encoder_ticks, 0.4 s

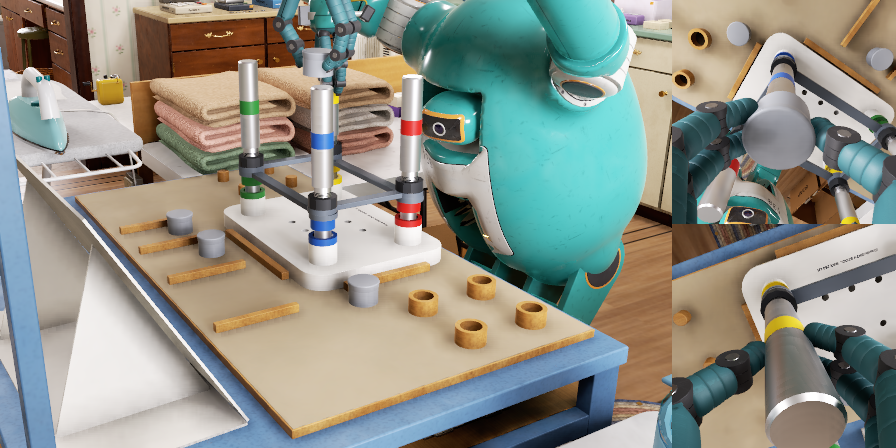R joints 125 73 -66 134 122 -88 16, 308 -121 238, 1 8 -100, 26 96 8, 20, tips 0 -18 144, 12 20 146, -12 19 145. L joints 138 59 -82 88 -59 104 1, 466 122 332, -2 1 -100, 49 -87 -2, 30, tips 0 23 144, 12 -24 146, -12 -24 146. Torso joints 428. Base. Camera 1012 1100 516, -47 -81 -35, -86 51 0
3470,2882,1296,3568,3438,1045,2231,20,0,-18,144,12,20,146,-12,19,145,3615,2721,1120,3048,1380,3230,2064,30,0,23,144,12,-24,146,-12,-24,146,428,0,0,2048

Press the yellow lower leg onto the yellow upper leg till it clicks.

3451,2881,1286,3585,3414,1061,2238,5,0,18,122,12,-10,132,-12,-10,132,3616,2719,1120,3044,1379,3232,2062,16,0,-14,124,12,7,133,-12,7,132,427,0,0,2048
